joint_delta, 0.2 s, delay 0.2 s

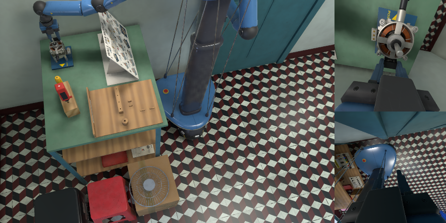R joints 0 -47 137 0 -89 0, 156 -215 38, 0 0 -100, -1 -100 0, 37. L joints 76 51 39 0 -90 103, 229 820 116, 0 0 -100, 2 100 0, 35. Torso joints 732. Base. Camera -1024 545 1356, 43 -17 -89, -29 -96 4

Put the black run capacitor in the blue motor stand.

R499500501500499501500 L500500502500499500465 T496 B500500500
